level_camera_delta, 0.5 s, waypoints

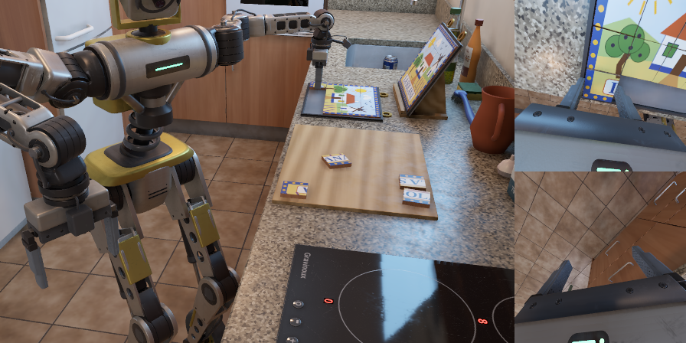R -275 512 655, 0 100 0, 72 0 69, 110. L 216 558 1709, 0 100 1, -16 1 -99, 55. Base. Camera 584, 1 47 88, 100 -1 0

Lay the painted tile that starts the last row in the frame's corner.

R500500500 L501503500500500500494
